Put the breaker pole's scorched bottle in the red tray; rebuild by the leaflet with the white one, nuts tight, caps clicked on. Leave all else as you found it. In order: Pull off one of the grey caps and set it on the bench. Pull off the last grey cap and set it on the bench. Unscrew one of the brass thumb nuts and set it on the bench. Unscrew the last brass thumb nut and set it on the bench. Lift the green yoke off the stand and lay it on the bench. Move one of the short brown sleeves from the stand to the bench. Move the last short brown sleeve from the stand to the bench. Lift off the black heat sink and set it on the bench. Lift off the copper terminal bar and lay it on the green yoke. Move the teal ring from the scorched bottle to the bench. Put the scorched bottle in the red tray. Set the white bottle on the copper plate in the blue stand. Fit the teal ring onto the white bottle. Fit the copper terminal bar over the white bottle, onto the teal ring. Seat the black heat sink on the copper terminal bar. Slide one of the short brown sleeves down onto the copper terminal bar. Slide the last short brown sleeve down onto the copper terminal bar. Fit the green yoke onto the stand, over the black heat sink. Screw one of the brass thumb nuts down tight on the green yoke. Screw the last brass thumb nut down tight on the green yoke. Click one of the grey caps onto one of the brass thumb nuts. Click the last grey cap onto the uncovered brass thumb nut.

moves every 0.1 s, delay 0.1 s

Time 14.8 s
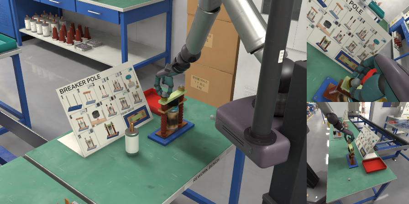C529 R514682603500600500424500565021t515528624i524563626m506564625r490540566l478539560e554554548

Rt500504500i500494500m500495500
Rt500504500i500494500m500495500
Rt500501499i499497499m500499499
Rt501514495i498492496m500493496r500501499l501501498
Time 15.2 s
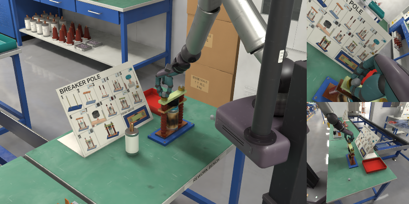C529 R514682603500600500424500565013t515531625i525558626m506561626r490540566l478539560e554554548

Rt503526489i497487494m500488493r500500497
Rt504532486i497483493m499484492l501500497
Rt503530487r500500497l501500497
Ri496486494r500500497
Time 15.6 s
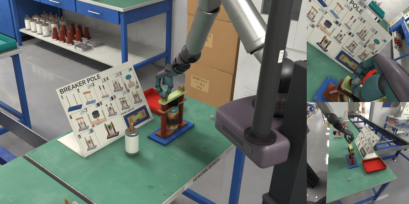C529 R514683603500600500424500565008t516534623i525555625m506560625r490540563l479539557e553554548

Rm500484492r500500497l500500498
Rr500500497l500500498
hold
Rr500501497l500501498
R502498501
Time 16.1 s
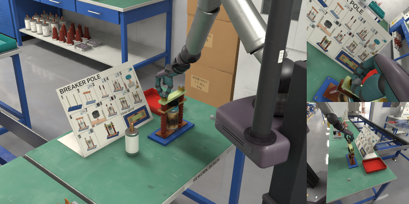C529 R514683603500600500424500564008t515534623i524555625m506560625r490540559l479539554e553554547

R502497501
R502496501r500501499l500501499
R502494501
R502492501
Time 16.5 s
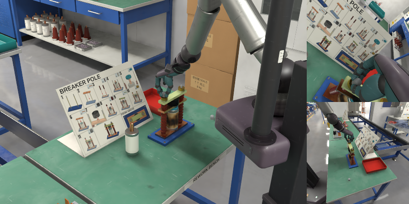C529 R514683603500600500424500564008t515534624i524555625m506560625r490541557l478541552e554554548

R502490501i497488495m499483492r499501499l500501499
R502491500
R502490500
R501487499t501519493i498491497m500489495r500501500
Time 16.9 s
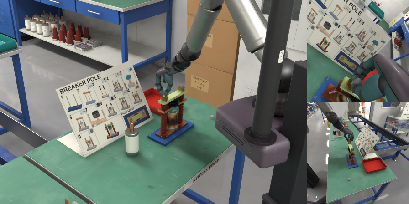C529 R514680603500600500424500565008t516535623i523555625m505560625r490542556l478542551e556553547

R500482492t500504499i500498499m501497499r501500500
R499484484t500499500i500501500m501501500
R498504472r500499500
R496528463i500499500
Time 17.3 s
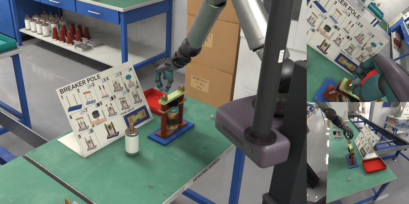C529 R514676599500600500424500565012t516533624i524557625m505562626r491542556l478542551e560549544

R495547459
R495553459
R497555460i499499499m500498499e437548469
R498556460t500502499e442552468
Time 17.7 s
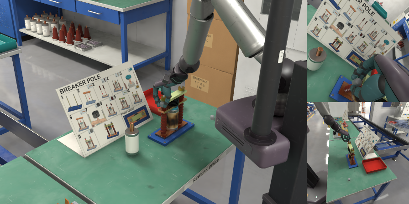C529 R511692586500600500424500565012t515532624i524556625m506562625r490541556l478542551e540560535

R497557460e447557468
R497558460t500502500m501498499r500499510l501497509e453560468
R497559460t501509498i499496499m501495498r500499508l501497507e459561467
R497559462t501517495i499492498m500492497r500500503l501499503e465562467
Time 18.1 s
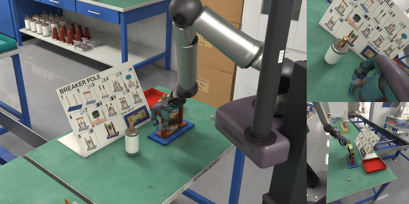C529 R510709575500600500424500565012t515532624i523556625m506562625r490540562l479540556e527574527

R497559465t502521492i498490496m499489495r500500497l501500498e471563470
R498556472t501517494i498492497m499490496r500500497e477560475
R499546482t501513496i499494498m500492497r500500497l500500498e484549483
R501533490t501510497i499495498m500493497r500500497l500500498
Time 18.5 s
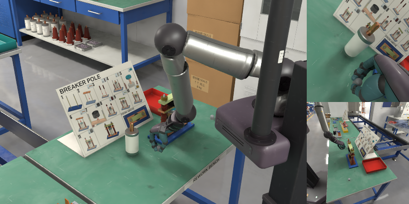C529 R509728564500600500424500565008t515535623i523555625m505562625r490540561l479539555e516594518

R501519496t501509498i499496499m500494498l500501498
Rt500505499i499498499m500496499l500500499
Rt500502500i500499500m500499500r500500501l500500501
Rt500499500i500501500m500502500
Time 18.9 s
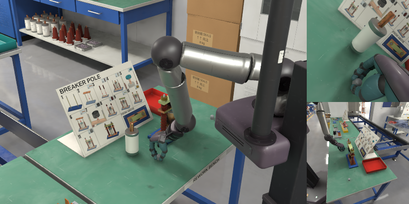C529 R509734562500600500424500565010t515534624i523555625m506562625r490540558l479540553e514603516

Rt500497500i500503500m500504500
Rt500494500i500509500m500507500r500500501l500500501
Rt500489500i500516500m500510500r500500503l500500502
Rt500492500i500513500m500506500r500500504
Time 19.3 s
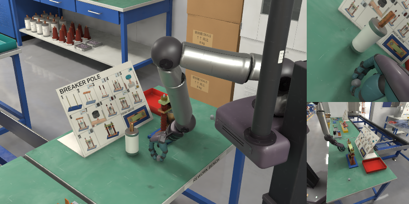C529 R509734562500600500424500565021t515529624i524562625m506568626r490540560l478540555e514603516

Ri500507500l500500502
Rr500500502l500500502
Rt500499500r500500502
Rl500500502
Rr500500502
Rl501500501
hold
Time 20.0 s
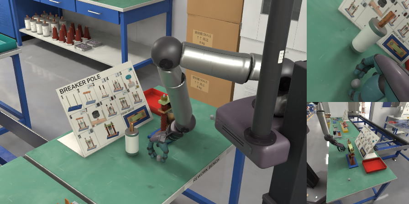C529 R509734562500600500424500565035t515522624i524572625m506572626r490540566l478539559e514603516

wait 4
R502499500
hold
hold
hold
R501492500
R501483501
R502467505
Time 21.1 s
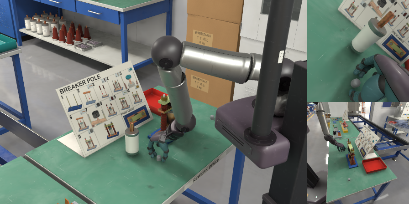C529 R509733562500600500424500565035t515522624i524572625m506572626r491540566l479540559e514603516

R503454509
R504444517e521443512
R504440524e527440519
R506440530e532440524
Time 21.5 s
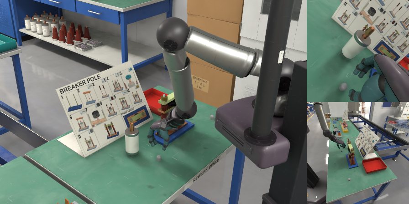C529 R509719566500600500424500565035t515522624i524572625m506572626r491540566l479540559e518590518

R506441535e537441528
R507443536e542443529
R507443538e548446529
R507443538e553449529
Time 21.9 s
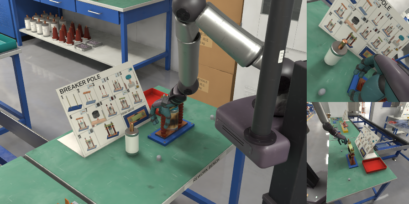C529 R511700577500600500424500565035t515522624i524572625m506572626r491540566l479540559e529570526

R507444539e558452529
R507445541e562457530
R507448542e565464533
R507457544e560474536
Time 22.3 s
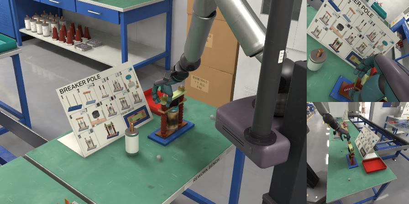C529 R513683590500600500424500565035t515522624i524572625m506572626r491540566l479540559e547554536

R507471543e548487537
R506500532e511506528
R504527518e476522517
R502538506e460528508
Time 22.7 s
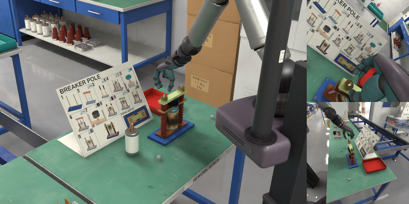C529 R515676603500600500424500565035t515522624i524572625m506572626r491540566l479540559e563548547

R500533501e464525503
R501519500e478516501
Re489508500
hold
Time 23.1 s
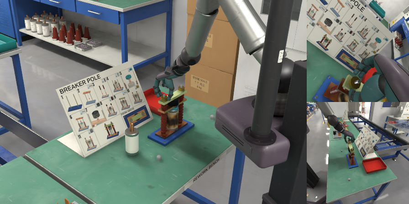C529 R514686603500600500424500565035t515522624i524572625m506572626r491540566l479540559e552556549

hold
hold
R500500507
R499500514
R497499521
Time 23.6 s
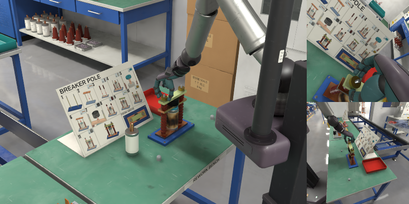C529 R514686604500600500424500565035t515522624i524572625m506572626r491540566l479540559e551557549

R500499521
R517499506
R534499489t500505500
R527499481
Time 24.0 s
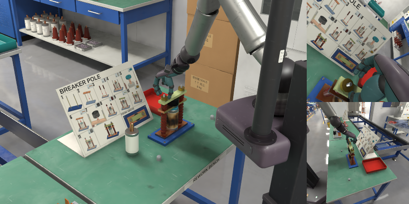C529 R515686610500600500424500565037t515520624i524572625m506572626r491540566l479540559e554558554

R506499483
R485499482
R476500474
R480500467
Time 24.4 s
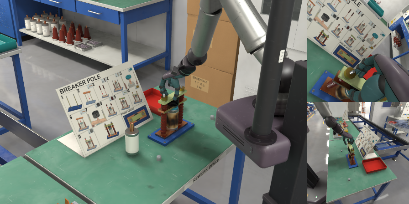C529 R520686605500600501424500565036t515522625i523574625m506572626r491540566l479540559e553556551

R487500470i501495500
R483500493m501495499e493504495
R476500518m501493498e500509516
R484500526i500501500m501495499e505508522
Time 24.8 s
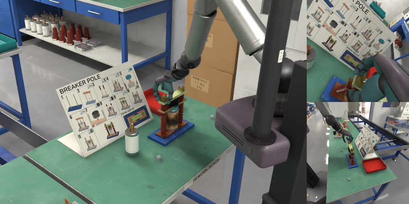C529 R513686597500600500424500565036t515522625i524571626m506575626r491540566l479540559e549556544

R501499521i500501500m500499500e507503517
R516499514m500501500e509500512
R520498515t499500500e511500514
R515499522t495500500m500501500e512502518
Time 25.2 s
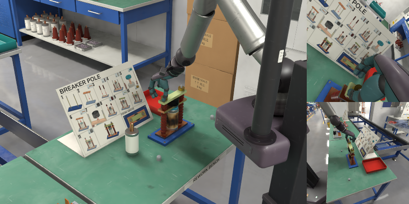C529 R510686603500600500424500564035t519522625i524572626m506571625r491540566l479540559e551557550

R511499524t493502499
R522499509t493506499
R534499490t496508498
R527499481t500503500
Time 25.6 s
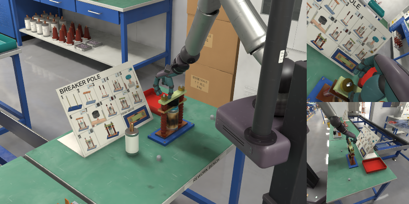C529 R515686610500600500424500565037t514520624i524572626m506572625r491540566l479540559e555558555

R505499482t502500500
R484499481
R476500474
R480500467t501499500i501497499
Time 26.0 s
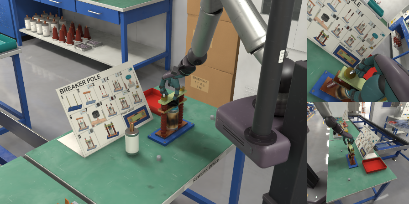C529 R519686605500600501424500565036t514523624i523575626m506572625r491540566l479540559e554556551

R488500470i500495499
R483500493
R476500519m500493499
R484499527i500501500
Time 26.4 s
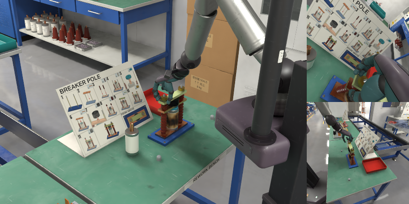C529 R513686596500600500424500565036t515522624i524571625m506575626r491540566l479540559e550556544

R501500520m500499500e507503516
R516499514m500501500e508500511
R520498515e510500512
R515498521t495500500e512502518
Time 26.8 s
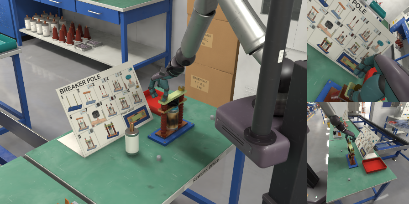C529 R510686604500600500424500565035t519521624i524572625m506571625r491540566l479540559e552557550

R510499523t493502500e512503519
R521499508t493506499e509498507
R534499490t496508499e505493495
R527499481t500503500e500493488
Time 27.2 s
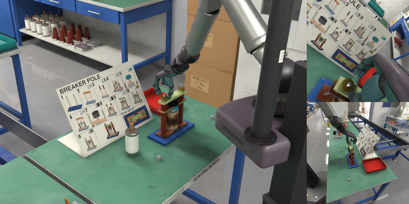C529 R515686610500600500424500565037t513520624i524572625m506572625r491540566l479540559e556557555

R506498482t502500500e495497488
R485499481e488500485
R476500474i501497500e484500479
R480500467e483499475
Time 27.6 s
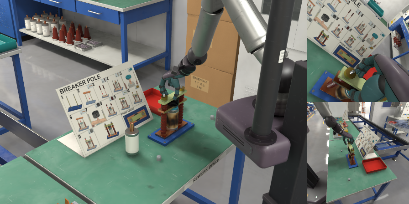C529 R520686605500600501424500565036t514522624i523575625m506572625r491540566l479540559e555556551

R487500470i501494500e487499478
R483500493i500498500e494503497
R476500519m500493498e502508518
R484499527i500501500m500496499e507507524
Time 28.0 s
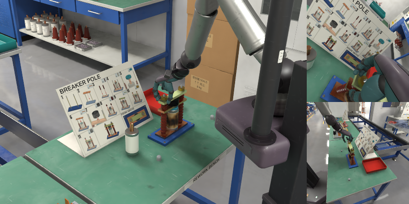C529 R513686596500600500424500565036t514522624i524571625m506575626r491540566l479540559e550555545

R501500521m500499500e508503518
R516498514e510500512
R520498515
R515498521
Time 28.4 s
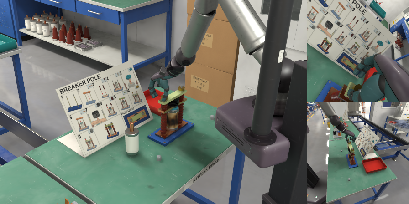C529 R510686604500600500424500565035t519521624i524572625m506571625r491540566l479540559e552557551

R510499523t494502500
R521499508t494506500
R534499490t496508499
R527499481t500503500
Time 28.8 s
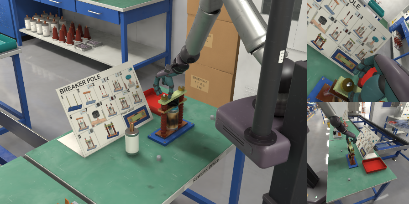C529 R515686610500600500424500565037t514520625i524572625m506571625r491540566l479540559e557557556

R506498483t502500500
R485499481
R475500474t501499500i500498500
R480500467
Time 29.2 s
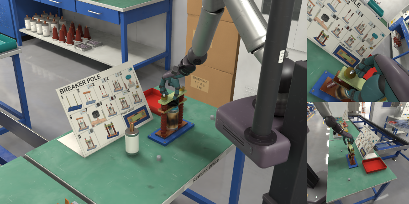C529 R520686605500600501424500565036t515523624i523575626m506571625r491540566l479540559e556555552

R487500470i500494499
R483500493i500498499
R476500519m500493499
R484499527i500501500m500496499e506508523
